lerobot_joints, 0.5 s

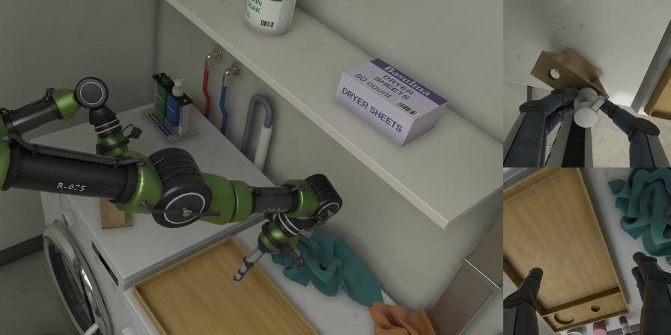R joints -5 55 20 3 -115 5, 661 -166 138, 0 0 -100, 100 0 0, 126, tips 0 -75 146, 12 74 147, -12 74 147. L joints 4 -18 127 37 -92 118, 372 176 156, 1 0 -100, 43 -90 0, 27, tips 0 23 145, 12 -21 147, -12 -21 146. Torso joints 776. Base. Camera 233 -753 1086, 36 65 -67, 92 -35 15
{"right_j1.pos": -4.8, "right_j2.pos": 55.4, "right_j3.pos": 19.8, "right_j4.pos": 3.4, "right_j5.pos": -115.1, "right_j6.pos": 5.2, "right_grip.pos": 100, "right_thumb_x.pos": 0.0, "right_thumb_y.pos": -74.8, "right_thumb_z.pos": 145.6, "right_index_x.pos": 11.5, "right_index_y.pos": 73.6, "right_index_z.pos": 146.7, "right_middle_x.pos": -11.5, "right_middle_y.pos": 73.6, "right_middle_z.pos": 146.7, "left_j1.pos": 3.9, "left_j2.pos": -17.5, "left_j3.pos": 127.4, "left_j4.pos": 36.6, "left_j5.pos": -91.8, "left_j6.pos": 118.4, "left_grip.pos": 21, "left_thumb_x.pos": 0.0, "left_thumb_y.pos": 23.2, "left_thumb_z.pos": 144.9, "left_index_x.pos": 11.5, "left_index_y.pos": -21.0, "left_index_z.pos": 146.7, "left_middle_x.pos": -11.5, "left_middle_y.pos": -20.9, "left_middle_z.pos": 146.5, "t1.pos": 776.4, "forward.pos": 0.0, "left.pos": 0.0, "turn_left.pos": 0.0}

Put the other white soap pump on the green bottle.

{"right_j1.pos": -4.8, "right_j2.pos": 55.5, "right_j3.pos": 19.6, "right_j4.pos": 3.4, "right_j5.pos": -115.0, "right_j6.pos": 5.1, "right_grip.pos": 100, "right_thumb_x.pos": 0.0, "right_thumb_y.pos": -74.8, "right_thumb_z.pos": 145.6, "right_index_x.pos": 11.5, "right_index_y.pos": 73.6, "right_index_z.pos": 146.8, "right_middle_x.pos": -11.5, "right_middle_y.pos": 73.6, "right_middle_z.pos": 146.8, "left_j1.pos": 4.2, "left_j2.pos": -11.7, "left_j3.pos": 139.0, "left_j4.pos": 38.5, "left_j5.pos": -105.8, "left_j6.pos": 129.0, "left_grip.pos": 10, "left_thumb_x.pos": 0.0, "left_thumb_y.pos": 11.2, "left_thumb_z.pos": 140.9, "left_index_x.pos": 11.5, "left_index_y.pos": -10.8, "left_index_z.pos": 143.6, "left_middle_x.pos": -11.5, "left_middle_y.pos": -11.8, "left_middle_z.pos": 143.1, "t1.pos": 776.5, "forward.pos": 0.0, "left.pos": -0.1, "turn_left.pos": 0.0}
